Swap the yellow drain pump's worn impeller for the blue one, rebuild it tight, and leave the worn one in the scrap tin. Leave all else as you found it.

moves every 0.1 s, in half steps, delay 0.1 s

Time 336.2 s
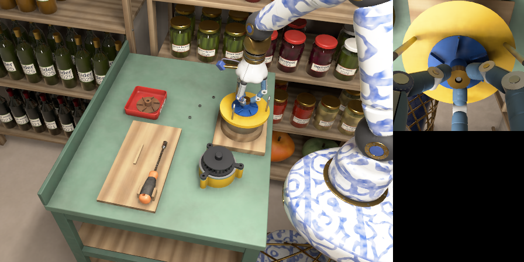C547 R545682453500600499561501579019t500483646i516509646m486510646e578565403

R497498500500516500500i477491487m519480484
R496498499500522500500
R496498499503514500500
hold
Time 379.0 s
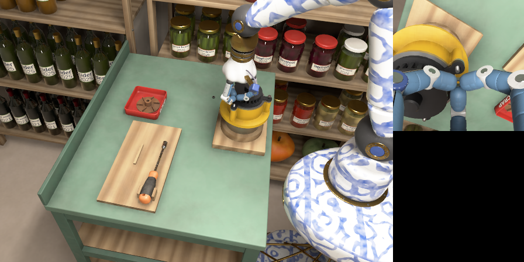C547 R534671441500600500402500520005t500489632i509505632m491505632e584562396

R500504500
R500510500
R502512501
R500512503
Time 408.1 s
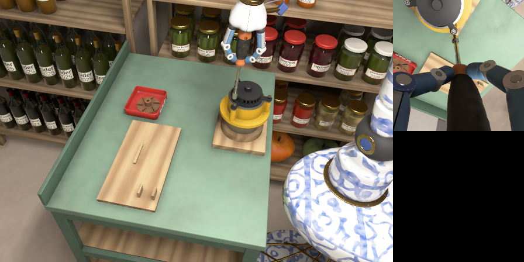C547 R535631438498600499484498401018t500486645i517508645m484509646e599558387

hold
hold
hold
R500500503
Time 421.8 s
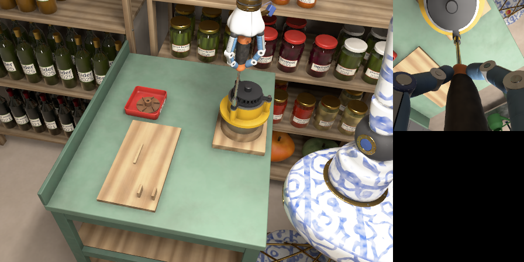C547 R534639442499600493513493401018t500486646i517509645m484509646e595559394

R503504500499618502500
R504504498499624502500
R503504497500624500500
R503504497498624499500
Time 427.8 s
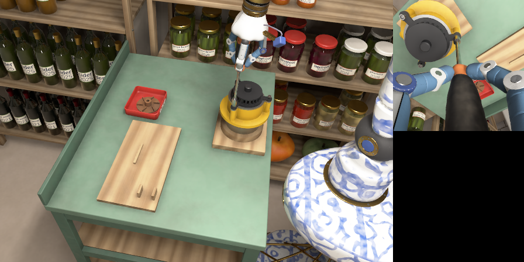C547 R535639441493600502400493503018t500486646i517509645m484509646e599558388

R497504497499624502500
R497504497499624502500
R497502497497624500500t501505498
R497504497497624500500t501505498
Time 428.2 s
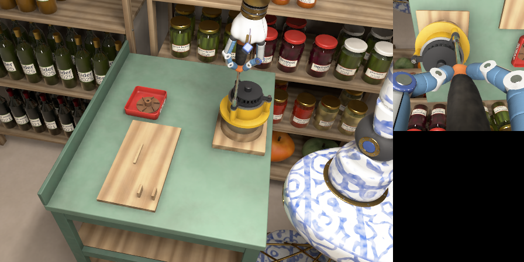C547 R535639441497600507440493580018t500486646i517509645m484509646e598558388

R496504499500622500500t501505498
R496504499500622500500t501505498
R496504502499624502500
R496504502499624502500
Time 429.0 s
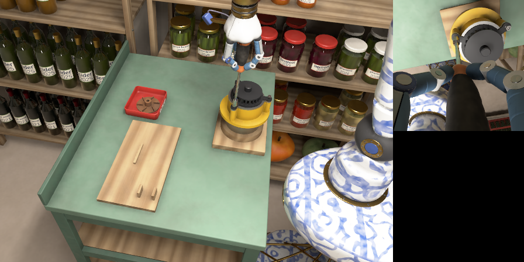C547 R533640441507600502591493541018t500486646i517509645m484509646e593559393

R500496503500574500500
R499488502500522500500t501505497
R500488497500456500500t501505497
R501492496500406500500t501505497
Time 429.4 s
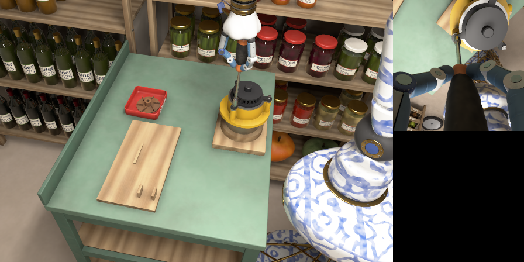C547 R533638441507600499600493504018t500486646i517509645m484509646e592559393

R503496497501382498500t501505498
R503498497501378498500t501505498
R503500497500378500500t501505498
R504500498500378500500t501505498
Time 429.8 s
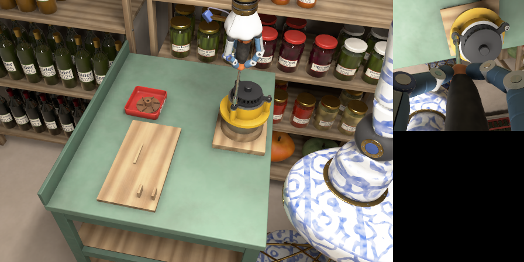C547 R534638441506600504563493577018t500486645i517509645m484509646e595559390

R504498501500378500500t501505498
R504498501501378498500t501505498
R504498501501378498500t501505498
R503498500500378500500t501505498
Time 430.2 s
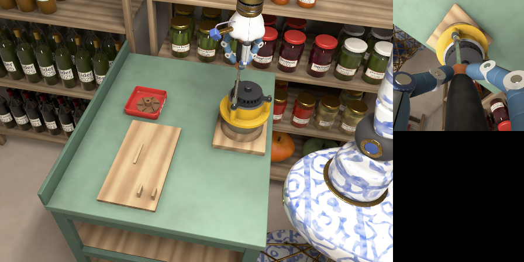C547 R534638441500600507479493597018t500486646i517509645m484509646e598558387

R503498503500378500500t501505498
R502500504501378498500t501505498
R502500504501378498500t501505498
R502500504501376498500t501505498
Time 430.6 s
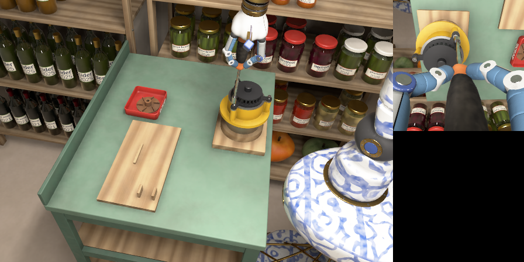C547 R535638441495600505411493545018t500486646i517509645m484509646e599558387

R500498503501378498500t501505497
R499498504501378498500t501505497
R497500503500378497500t501505498
R497500503500378497500t501505498
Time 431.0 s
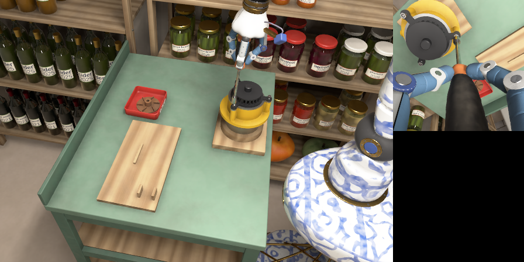C547 R535638442493600499409494459018t500486645i517509645m484509646e597558389

R497500503500376500500t501505498e494504521
R497500500500376500500t501505498
R499498502500378500500t501505498
R496498499500386500500t501505498
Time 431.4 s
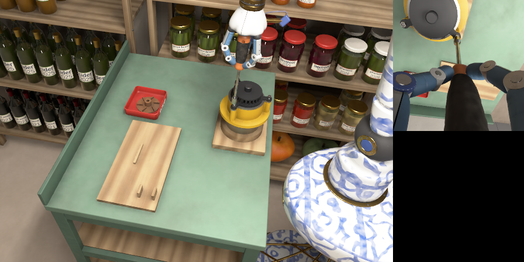C547 R534638442497600494476493403018t500486646i517509645m484509646e596559393

R497498500500428500500t501505498
R500500500500472500500t501505498
R500500500t501505498
Rt501505498
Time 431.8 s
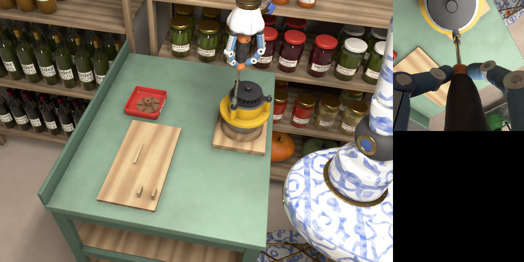C547 R534638442500600493519493402018t500486646i517509645m484509646e595559394

R500500500t501505497
R502508501t501505497
R502514501502508501500t501505498
R502512501502550501500t501505498
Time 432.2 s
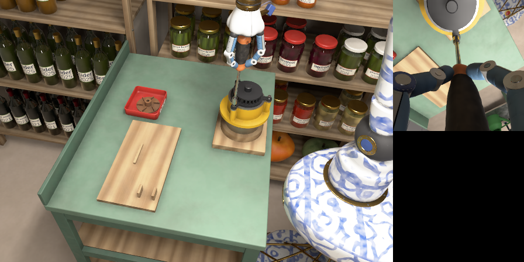C547 R534639442500600493517493402018t500486645i517509645m484509646e595559395

R503504500500594500500t501505498
R504502498500618500500t501505498
R503502497499624502500t501505498
R503502497499624502500t501505498
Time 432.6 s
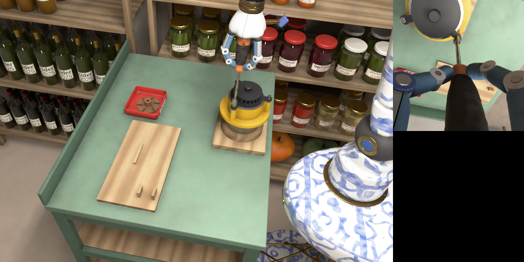C547 R534640442495600496444494417018t500486646i517509645m484509646e597559391

R503502497499624502500t501505498
R501502498500624500500t501505498
R501502496500624500500t501505498
R500502497499624502500t501505498
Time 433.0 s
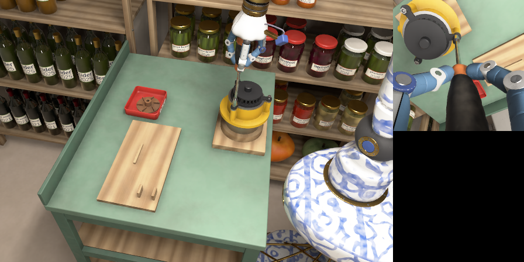C547 R535640441494600502400494492018t500486646i517509645m484509646e598558388

R500502497499622502500t501505498
R498502496499622502500t501505498
R498502496499624502500t501505498
R497502497499624502500t501505498
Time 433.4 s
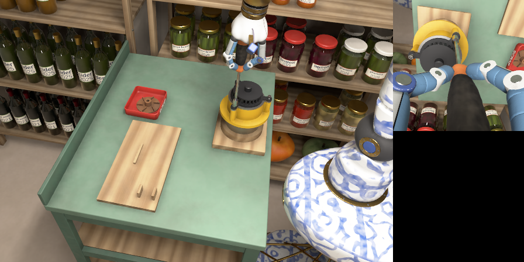C547 R535640441497600506431493572018t500486646i517509645m484509646e599558387

R496502499499624502500t501505498
R496502499500622500500t501505498
R496502499500624500500t501505498
R496504502499624502500t501505498
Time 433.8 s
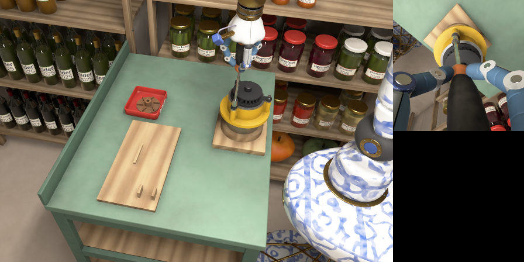C547 R534640440503600507514493599018t500486646i517509645m484509646e596558389

R496504502499624502500t501505498
R497502503499624502500t501505498
R497504503500622500500t501505498
R499504504500624500500t501505498
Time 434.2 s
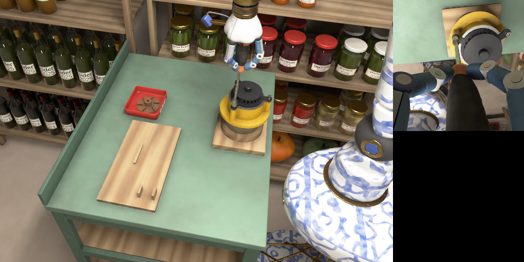C547 R534640441506600502586493551018t500486646i517509645m484509646e593559392

R499504504499616502500t501505498
R499502504499574502500t501505498
R499502502500528500500t501505498
Rt501505498
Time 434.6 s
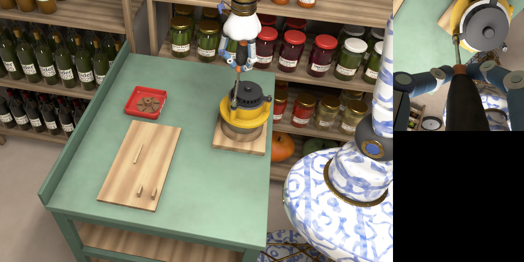C547 R533640441506600498600494499018t500486646i517509645m484509646e592560393

hold
R502500501500498500500
R502488501500480500500
R500472500497458500500
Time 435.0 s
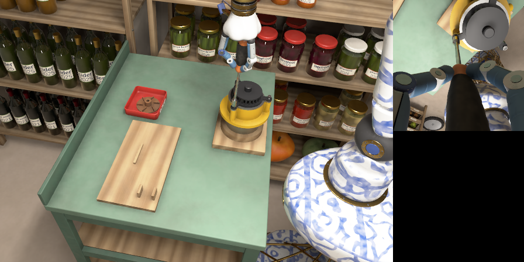C547 R533639441506600499600494504018t500486646i517509645m484509646e592560393

R500462500496428502500t501505497
R504464501494406501500t501505497
R512476502494394501500
R519486505493392502500t501505498
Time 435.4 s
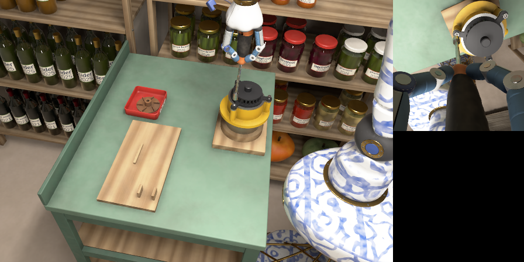C547 R534632441506600499578496562018t500486645i517509645m484509646e594559392

R526494506493390505500t501505498
R529498506493390505500t501505498
R532500505495390503500t501505498
R532498505495392503500t501505498
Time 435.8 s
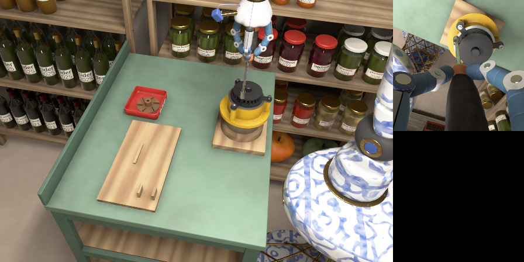C547 R540632443504600498510502599019t500486645i517509645m484509646e597558389

R532498505496392505500t501505498
R531500507496390505500t501505498
R531500507496390505500
R531500507498390506500
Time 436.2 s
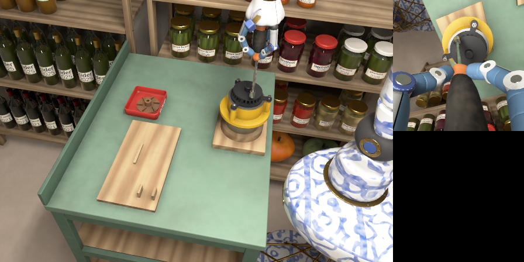C547 R547632444502600497436504577018t500486646i517509645m484509646e601558387

R532498505501390506500
R532500505499392504500
R531500507499392504500
R531500507501390506500
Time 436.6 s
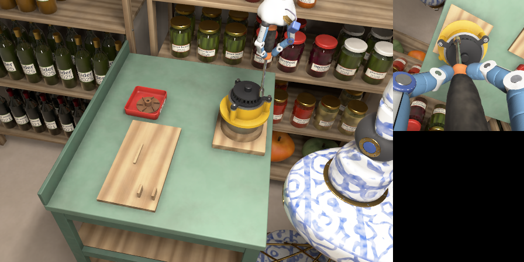C547 R553632445499600496400500508018t500486646i517509645m484509646e604557384

R532498505502390507500
R530498504502392507500e504500485
R529500506503394505500
R528500507503402505500
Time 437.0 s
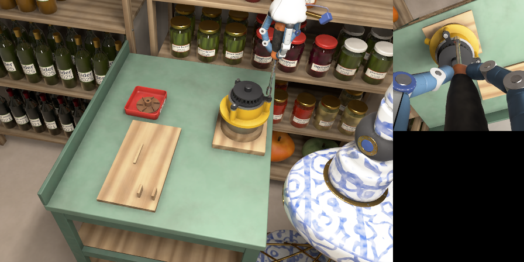C547 R560632446497600496424495435018t500486646i517509645m484509646e605557381

R520498504502424504500
R513498503502452501500
R504500501502476501500
hold
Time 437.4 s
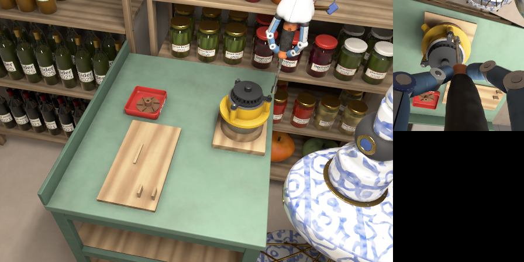C547 R563632447496600495456494411018t500486646i517509645m484509646e606557380

hold
R500498500
R500500503
R497514516
R493528528498500499500
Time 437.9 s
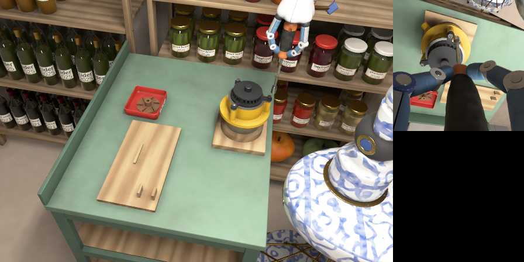C547 R563633448496600496456494410018t500486646i517509645m484509646e606557382

R494528521
R497522507
R501516498
R500512500500508500500
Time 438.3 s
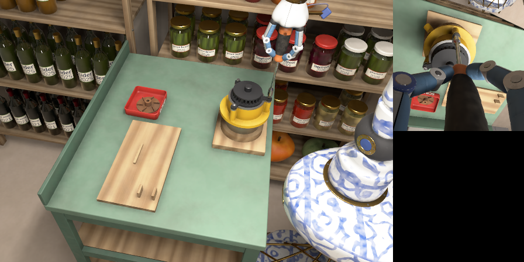C547 R562638451496600495456494410018t500486646i517509645m484509646e604558385

R502508501502546501500
R503502497502588501500
R504498495499608502500m527493484
R501498498499612502500
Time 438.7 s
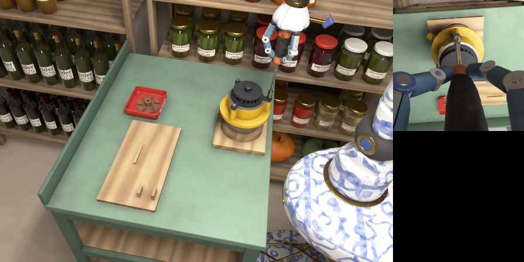C547 R562639450494600498417494445018t500486646i517509645m484509646e605557383

R500500497500614500500
R501500496500614500500
R501498496499614502500
R500498497499614502500
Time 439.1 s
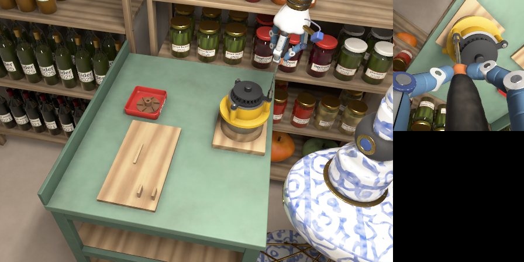C547 R562639450494600503403494524018t500486646i517509645m484509646e606557380

R497500497500614500500
R497500497500614500500
R497498497499614502500
R497498497500614503500
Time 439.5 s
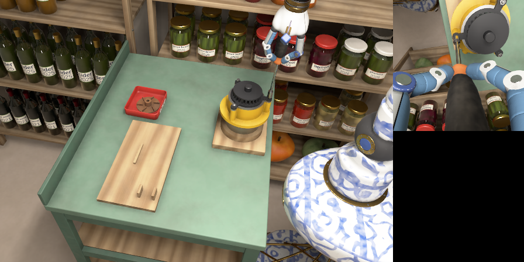C547 R562639449498600506453494588018t500486646i517509645m484509646e606557379

R496500499500614500500
R497500500500614500500
R496500502499614502500
R499500502500614503500
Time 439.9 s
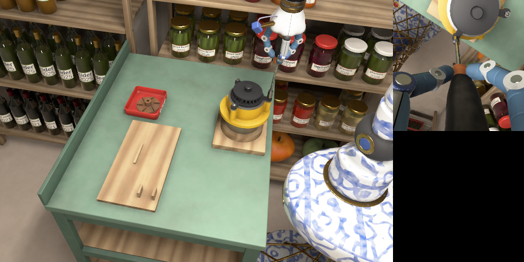C547 R561639449504600505533494594018t500486646i517509645m484509646e605557381

R497500503500614500500
R496500502500612500500
R497500503500614500500
R500500503502614501500
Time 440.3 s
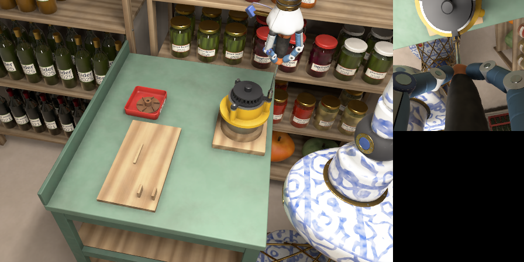C547 R561639450507600501592493540018t500486646i517509645m484509646e603558385

R500500503500614500500
R500498503499606502500
R500492503500568500500
R500484500500518500500
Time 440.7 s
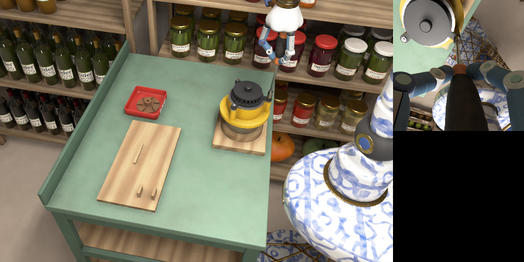C547 R561639450506600497595493471018t500486646i517509645m484509646e602558387

R500486497500454500500
R500492497500404500500
R500498497501382498500
R500498497501378498500
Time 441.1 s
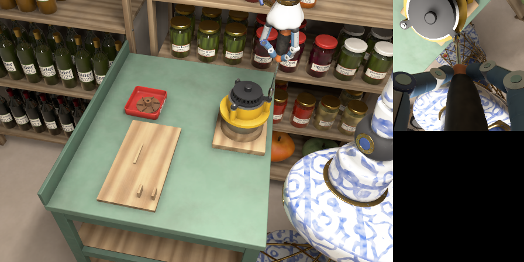C547 R561637450507600500597493525018t500486646i517509645m484509646e603558385

R503498497500378500500
R503498497500378500500
R503500497500378500500e505500478
R504498498500380500500
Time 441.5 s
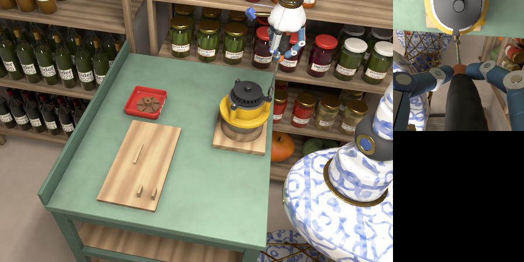C547 R561637449504600505541494591018t500486646i517509645m484509646e605557381

R506498499500378497500
R504498501501378498500
R503500503500378500500
R503500503498378499500
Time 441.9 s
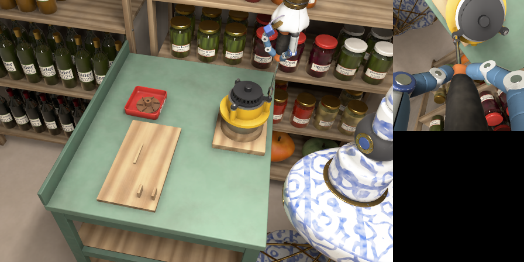C547 R562637450498600506455493589018t500486646i517509645m484509646e606557379

R503498503501376498500
R503498503501376498500
R503498503501378498500
R501500506498378499500
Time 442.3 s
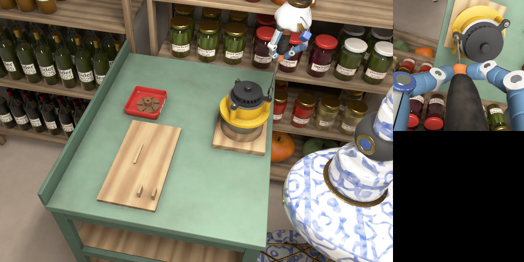C547 R562637450494600503402494520018t500486646i517509645m484509646e607557380

R499500504498378499500
R499500504501386498500
R499498502502428501500
R500498500500472500500
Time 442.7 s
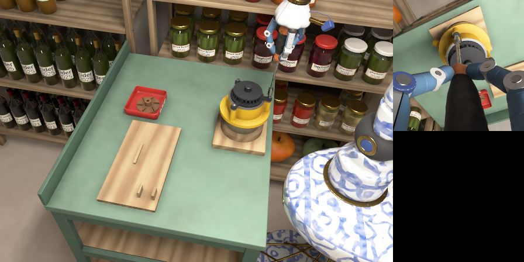C547 R562637451494600498414493449018t500486646i517509645m484509646e606558383

hold
hold
R499500502500452500500
R497500503500400500500
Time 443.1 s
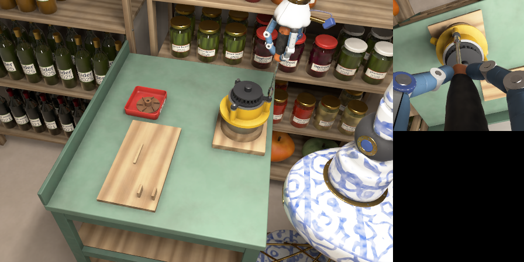C547 R562637451494600497423494436018t500486646i517509645m484509646e605558384

R496500502500380500500
R496498502500386500500
R497498500500428500500
R500500500500472500500
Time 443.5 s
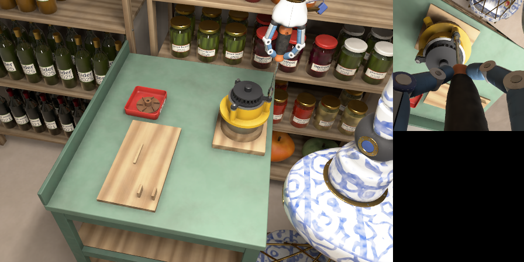C547 R561637451498600493487493401018t500486646i517509645m484509646e603558386

hold
hold
R499508502
R499514502503508500500t501505497
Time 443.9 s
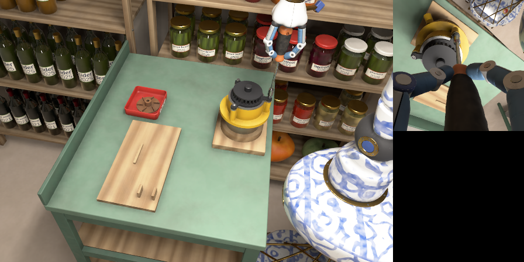C547 R562638451498600493489493401018t500486646i517509645m484509646e603558387

R501512498502550501500t501505497
R503504497502596501500
R504502498500618500500t501505498
R503502497499622502500t501505498
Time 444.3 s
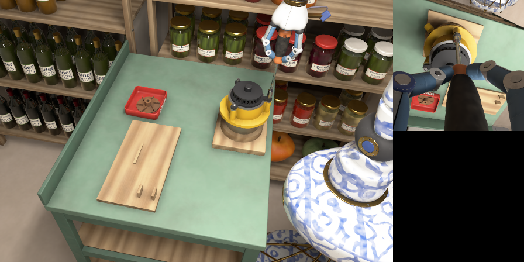C547 R562639451495600497438494422018t500486645i516509645m484509645e605558384

R503502497499624502500t501505498
R501502496499624502500t501505498
R500502497499624502500t501505498
R500502497499624502500t501505498e498500483
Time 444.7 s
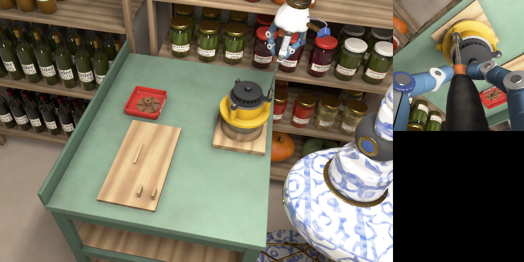C547 R562639450493600502400493500018t500486645i516509645m484509645e607557381

R500502497500622500500t501505498
R498502496500624500500t501505498
R497502495499624502500t501505498
R497502497499624502500t501505498
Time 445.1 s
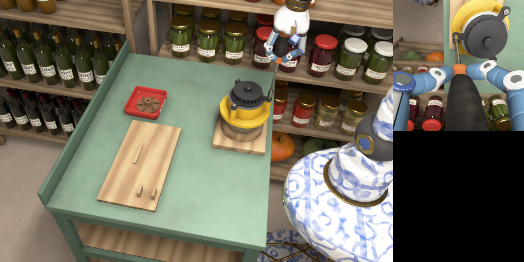C547 R562639450497600506437493578018t500486645i516509645m484509645e606557379

R496502499499624502500t501505498
R496502499499624502500t501505498
R497502500500624500500t501505498
R496502502502622501500t501505498
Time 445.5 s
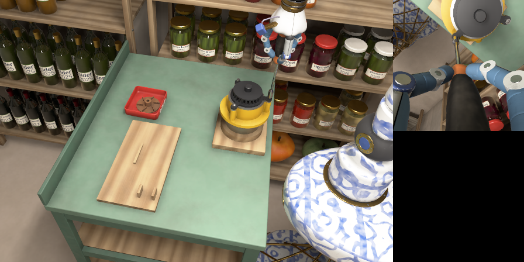C547 R561639449503600506522493597018t500486645i517509645m484509645e605557381

R496502502500622503500t501505498
R496502502499624502500t501505498
R497504503499624502500t501505498
R499504504499624502500t501505498
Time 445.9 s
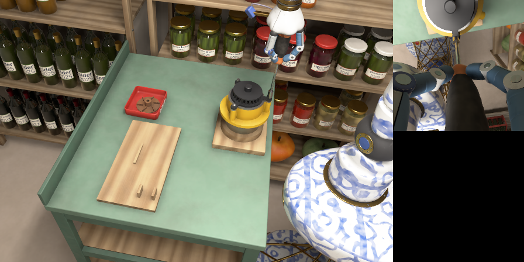C547 R561639450506600502589493544018t500486645i517509645m484509645e603558384

R501502506499624502500t501505498
R501502506500616500500t501505498
R500496503500574500500t501505498
R501488498500520500500t501505498
